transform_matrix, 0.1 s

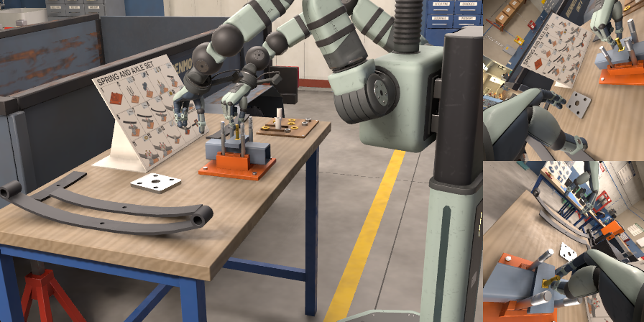R 478 146 928, -6 6 -100, 28 96 4, 0, tips 13 30 105, 13 50 106, 6 37 55, -9 35 49. L 437 384 993, 0 0 -100, -97 26 0, 67, tips 13 0 104, 19 -79 105, 6 -79 105, -8 -34 55. Base. Camera -464 1417 1388, 56 -76 -34, -81 -58 -3
right matrix: -0.959 0.279 -0.060 0.478 0.275 0.959 0.061 0.146 0.075 0.042 -0.996 0.928; gripper: 0.000; thumb: 0.013 0.030 0.105; index: 0.013 0.050 0.106; middle: 0.006 0.037 0.055; ring: -0.009 0.035 0.049
left matrix: -0.258 -0.966 0.002 0.437 -0.966 0.258 0.004 0.384 -0.004 0.000 -1.000 0.993; gripper: 0.067; thumb: 0.013 0.000 0.104; index: 0.019 -0.079 0.105; middle: 0.006 -0.079 0.105; ring: -0.008 -0.034 0.055
base: 0.000 0.000 0.000

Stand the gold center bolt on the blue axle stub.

right matrix: -0.958 0.279 -0.060 0.477 0.275 0.959 0.061 0.146 0.075 0.041 -0.996 0.929; gripper: 0.001; thumb: 0.013 0.029 0.105; index: 0.013 0.051 0.106; middle: 0.005 0.037 0.055
left matrix: -0.258 -0.966 0.001 0.436 -0.966 0.258 0.005 0.384 -0.006 0.000 -1.000 0.993; thumb: 0.013 0.001 0.104
